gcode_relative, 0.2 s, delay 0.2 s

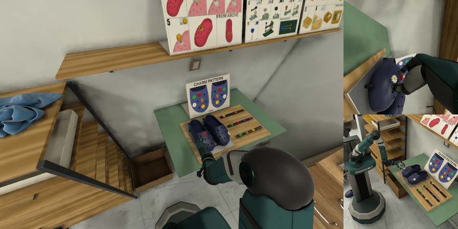R 272 484 927, 61 40 -69, -20 91 36, 16, tips 15 25 124, 15 69 125, 6 43 74. Base. Head 70 50. Camera -34 246 1618, 22 60 -77, 94 -34 0

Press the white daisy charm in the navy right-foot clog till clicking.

G91 G1 X0.8 Y-0.2 Z-1.4 A0.0 B0.0 C0.0 S16.1
